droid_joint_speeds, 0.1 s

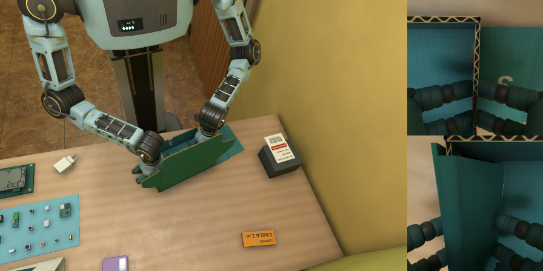R joints 17 14 -44 91 22 -94 -54, 403 -83 15, 0 1 -100, -12 99 1, 36, tips 19 -25 110, 19 26 111, -19 26 111, -19 -26 110. L joints 18 30 -52 103 31 -91 -33, 374 129 24, 2 1 -100, -11 99 1, 0, tips 19 6 107, 19 -7 107, -19 -6 107, -19 6 107. Torso joints 756. Base. Camera 767 -147 915, -43 28 -86, 39 92 11

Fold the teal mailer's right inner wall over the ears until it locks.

[-0.01, 0.01, 0.00, 0.02, 0.00, 0.00, 0.00, 0.68, 0.000, 0.000, 0.000, 0.000, 0.000, 0.000, 0.000, 0.000, 0.000, 0.000, 0.000, 0.000, 0.00, 0.00, 0.00, 0.00, 0.00, 0.00, 0.00, 1.00, 0.000, 0.000, 0.000, 0.000, 0.000, 0.000, 0.000, 0.000, 0.000, 0.000, 0.000, 0.000, 0.000, 0.000, 0.000, 0.00]
